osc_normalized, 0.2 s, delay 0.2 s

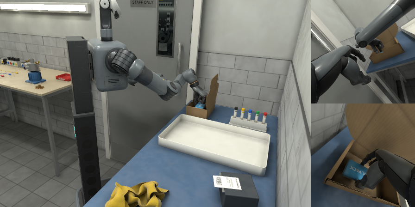R 652 -65 42, -3 3 -100, 54 -84 -4, 34, tips 17 10 124, 26 76 125, 6 45 63, -14 43 57. L 457 131 128, 51 -25 -82, -74 36 -57, 33, tips 17 -12 124, 27 -80 125, 6 -44 75, -13 -40 66. Base. Camera -192 -1267 639, 36 85 -38, 92 -38 2

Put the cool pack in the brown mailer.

[-0.001, 0.000, -0.028, 0.000, 0.000, 0.000, 0.60, 0.000, 0.000, 0.000, 0.000, 0.000, 0.000, 0.000, 0.000, 0.000, 0.000, 0.000, 0.000, 0.000, 0.000, 0.000, 0.000, 0.000, 0.000, 0.32, 0.000, 0.000, 0.000, 0.000, 0.000, 0.000, 0.000, 0.000, 0.000, 0.000, 0.000, 0.000, 0.000, 0.000, 0.000]
